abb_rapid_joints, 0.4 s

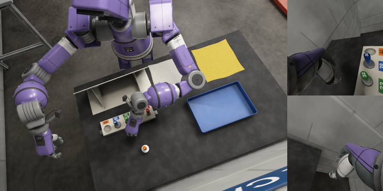R joints 100 49 -52 88 -119 87 -151, 601 -279 324, 0 0 -100, 100 0 0, 20, tips 15 22 124, 15 72 126, 7 43 74, -10 40 66. L joints 78 30 -69 111 38 -77 48, 492 6 119, 0 0 -100, -91 41 0, 20, tips 15 -22 124, 15 -72 125, 7 -43 74, -10 -41 66. Torso joints 476. Base. Camera 698 154 1092, -38 -8 -92, 3 99 -10
T_ROB_R: MoveAbsJ [99.9,49.1,-52.3,87.8,-118.6,87.4,-151.0], vmax, fine, tool0;
T_ROB_R: g_MoveTo 20.4;
T_ROB_R: Set_thumb [15.3,22.3,124.4];
T_ROB_R: Set_index [14.9,72.2,125.8];
T_ROB_R: Set_middle [6.7,43.1,74.1];
T_ROB_R: Set_ring [-10.1,40.1,65.9];
T_ROB_L: MoveAbsJ [78.4,30.4,-68.9,110.9,38.2,-77.2,48.4], vmax, fine, tool0;
T_ROB_L: g_MoveTo 20.3;
T_ROB_L: Set_thumb [14.9,-22.2,124.0];
T_ROB_L: Set_index [15.2,-71.7,125.3];
T_ROB_L: Set_middle [6.7,-43.3,74.1];
T_ROB_L: Set_ring [-10.0,-40.6,65.9];
Set_torso [476.0];
Set_base [0.0,0.0,0.0];

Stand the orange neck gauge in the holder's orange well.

T_ROB_R: g_MoveTo 20.2;
T_ROB_R: Set_thumb [15.4,22.1,124.4];
T_ROB_R: Set_index [14.8,72.1,125.7];
T_ROB_R: Set_middle [6.7,43.2,74.2];
T_ROB_R: Set_ring [-10.0,40.1,65.1];
T_ROB_L: MoveAbsJ [81.9,30.7,-66.2,95.7,42.4,-71.3,41.4], vmax, fine, tool0;
T_ROB_L: g_MoveTo 20.6;
T_ROB_L: Set_thumb [15.0,-22.1,124.0];
T_ROB_L: Set_index [15.1,-71.3,125.2];
T_ROB_L: Set_middle [6.6,-43.4,74.3];
T_ROB_L: Set_ring [-10.0,-40.6,66.0];
Set_base [-0.2,-0.2,0.0];
